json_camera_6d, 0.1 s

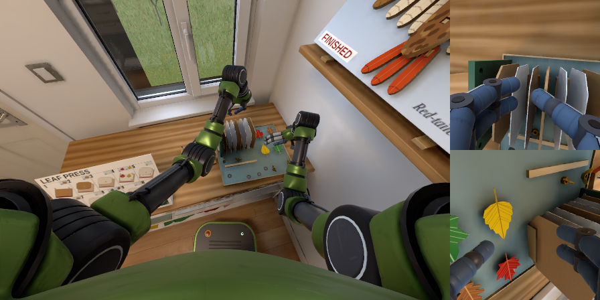R 258 -41 832, -62 32 71, -78 -14 -61, 65, tips 0 -42 146, 12 41 147, -12 41 147. L 44 -202 793, -26 37 89, 96 -3 29, 12, tips 0 15 145, 12 -14 147, -12 -14 147. Base. Head 1 59. Camera 1597, 0 -52 -85
{"right": {"position": [0.258, -0.041, 0.832], "rotation": [0.098, 0.937, -0.335, -0.776, -0.139, -0.615], "gripper": 0.065, "thumb": [0.000, -0.042, 0.146], "index": [0.012, 0.041, 0.147], "middle": [-0.012, 0.041, 0.147]}, "left": {"position": [0.044, -0.202, 0.793], "rotation": [-0.134, -0.928, 0.348, 0.955, -0.028, 0.295], "gripper": 0.012, "thumb": [0.000, 0.015, 0.145], "index": [0.012, -0.014, 0.147], "middle": [-0.012, -0.014, 0.147]}, "base": [0.000, 0.000, 0.000], "head": [0.009, 1.022]}

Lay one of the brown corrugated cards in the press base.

{"right": {"position": [0.302, -0.093, 0.863], "rotation": [0.149, 0.933, -0.329, -0.860, -0.042, -0.509], "gripper": 0.065, "thumb": [0.000, -0.042, 0.146], "index": [0.012, 0.041, 0.147], "middle": [-0.012, 0.041, 0.147]}, "left": {"position": [0.115, -0.177, 0.787], "rotation": [-0.182, -0.871, 0.456, 0.970, -0.085, 0.226], "gripper": 0.012, "thumb": [0.000, 0.015, 0.146], "index": [0.012, -0.014, 0.147], "middle": [-0.012, -0.014, 0.147]}, "base": [0.000, 0.000, 0.000], "head": [0.010, 1.022]}
